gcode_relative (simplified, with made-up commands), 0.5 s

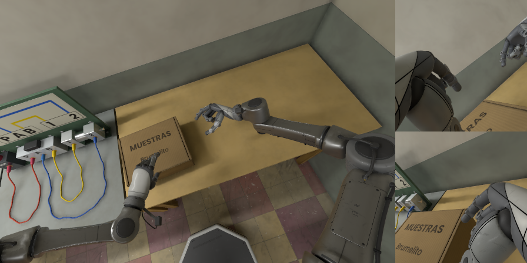R 664 -239 1014, -15 87 -46, 99 13 -7, 46, tips 12 8 133, 16 94 134, 7 47 80, -11 43 71. L 562 -15 1041, 55 -33 -77, -66 39 -64, 46, tips 12 -8 133, 16 -93 135, 6 -47 80, -11 -44 72. Base. Camera 319 -173 1693, 43 -5 -90, -37 -92 -12

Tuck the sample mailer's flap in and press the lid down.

M2
